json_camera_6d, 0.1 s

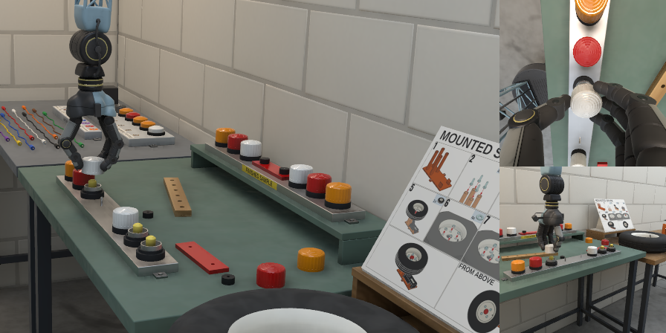R -389 -14 2017, -4 97 24, 90 -7 43, 48, tips 0 -31 174, 30 26 176, 0 41 179, -30 24 176. Camera 1448, 5 -97 -24
{"arm": {"position": [-0.389, -0.014, 2.017], "rotation": [-0.438, -0.230, 0.869, 0.898, -0.069, 0.434], "gripper": 0.048, "thumb": [0.000, -0.031, 0.174], "index": [0.030, 0.026, 0.176], "middle": [0.000, 0.041, 0.179], "ring": [-0.030, 0.024, 0.176]}}

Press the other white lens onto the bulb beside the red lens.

{"arm": {"position": [-0.391, 0.001, 2.019], "rotation": [-0.438, -0.225, 0.870, 0.899, -0.102, 0.426], "gripper": 0.034, "thumb": [0.000, -0.002, 0.162], "index": [0.030, 0.013, 0.172], "middle": [0.000, 0.008, 0.170], "ring": [-0.030, 0.014, 0.173]}}
